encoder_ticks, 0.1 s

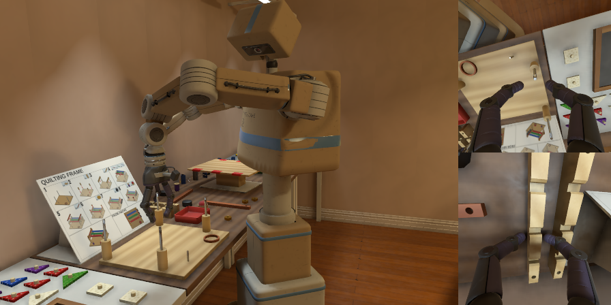R joints 79 54 -115 68 -47 12 55, 415 -464 36, 10 14 -98, 59 79 17, 31, tips 0 -24 146, 0 23 146. L joints 103 6 -116 82 -70 16 27, 419 130 182, -1 4 -100, 76 65 1, 37, tips 0 27 146, 0 -27 146. Torso joints 586. Base. Camera 480 1178 548, -25 -95 -18, -97 26 -3
2944,2662,738,2816,1514,2183,2676,31,0,-24,146,0,23,146,3220,2112,732,2979,1256,2227,2353,37,0,27,146,0,-27,146,586,0,0,2048

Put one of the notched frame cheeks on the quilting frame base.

2944,2662,739,2817,1514,2183,2676,22,0,-19,146,0,19,146,3220,2112,731,2979,1256,2228,2353,37,0,27,146,0,-27,146,586,0,0,2048
